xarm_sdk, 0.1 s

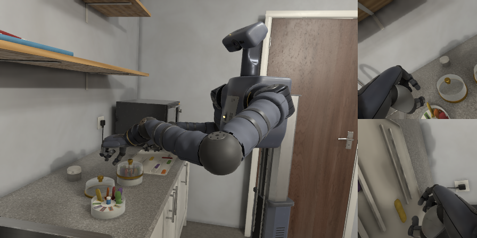R 400 -546 50, 3 -50 -86, 100 3 2, 16, tips 18 25 107, 17 68 108, 6 44 74, -10 40 66, -21 39 60. L 584 42 186, 24 -29 -92, -87 35 -34, 8, tips 15 -31 124, 15 -63 126, 7 -44 74, -9 -40 66, -22 -40 59. Base. Camera 491 898 463, -17 -98 -13, -98 17 5
right.set_servo_cartesian([400.2, -546.4, 50.2, 178.7, 30.2, 90.9])
right.set_gripper_position(141)
right.move_thumb(17.6, 25.1, 106.7)
right.move_index(17.0, 68.2, 108.2)
right.move_middle(6.1, 43.8, 73.8)
right.move_ring(-9.9, 40.1, 65.9)
right.move_little(-21.0, 38.8, 59.8)
left.set_servo_cartesian([584.2, 41.7, 186.0, -159.7, -9.8, -115.8])
left.set_gripper_position(69)
left.move_thumb(14.7, -30.6, 124.5)
left.move_index(15.1, -63.1, 125.8)
left.move_middle(6.7, -43.7, 73.8)
left.move_ring(-9.5, -40.1, 66.2)
left.move_little(-21.6, -39.6, 59.1)
base.move(0.0, 0.0, 0.0)

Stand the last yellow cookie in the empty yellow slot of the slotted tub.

right.set_servo_cartesian([395.0, -556.6, 49.3, 178.2, 38.0, 79.7])
right.set_gripper_position(140)
right.move_thumb(17.6, 25.3, 106.7)
right.move_index(16.9, 68.0, 108.2)
right.move_middle(6.1, 43.6, 73.4)
right.move_ring(-10.0, 40.1, 65.7)
right.move_little(-20.6, 38.7, 59.8)
left.set_servo_cartesian([578.3, 40.1, 198.7, -156.7, -8.7, -131.8])
left.set_gripper_position(72)
left.move_thumb(14.8, -30.4, 124.5)
left.move_index(14.9, -63.5, 125.8)
left.move_middle(6.6, -43.6, 73.7)
left.move_ring(-9.5, -40.1, 66.3)
left.move_little(-21.4, -39.4, 58.4)
base.move(0.1, 0.0, 0.0)
